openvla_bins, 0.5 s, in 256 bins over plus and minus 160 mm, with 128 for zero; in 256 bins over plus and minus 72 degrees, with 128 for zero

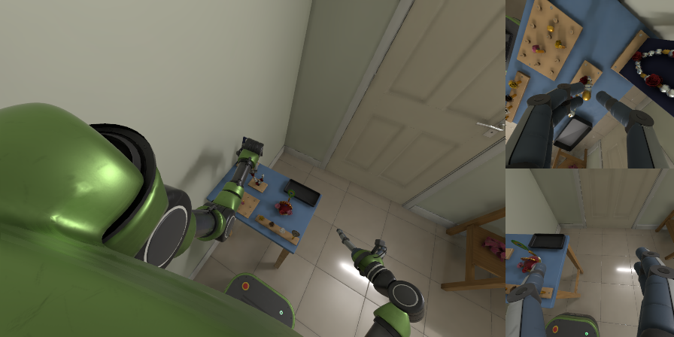R 393 263 727, 31 -22 92, 91 34 -23, 126, tips 0 -75 146, 12 74 147, -12 74 147. L 6 -6 1052, 0 59 80, 7 -80 59, 18, tips 0 18 146, 12 -17 147, -12 -17 147. Base. Head 32 56. Camera 1024, 0 -56 -83

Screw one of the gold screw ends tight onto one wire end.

128 128 128 128 128 128 255 128 128 128 128 128 128 128 128 128 125 130 129 108 86 47 36 128 128 128 128 128 128 128 128 128 128 128 128 128 128
